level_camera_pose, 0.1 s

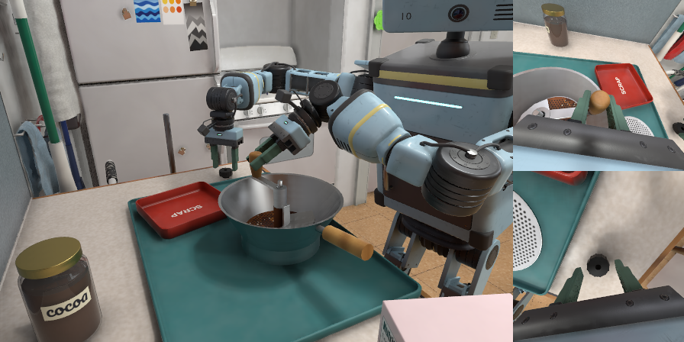R -111 400 1045, -2 100 -1, -91 -1 41, 58. L -13 275 740, -79 57 -20, -24 0 97, 29. Base. Camera 439, -1 37 93, 100 3 0
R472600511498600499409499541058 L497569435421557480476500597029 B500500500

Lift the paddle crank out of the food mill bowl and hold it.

R472597512499600499409499541058 L497569435421557480476500597000
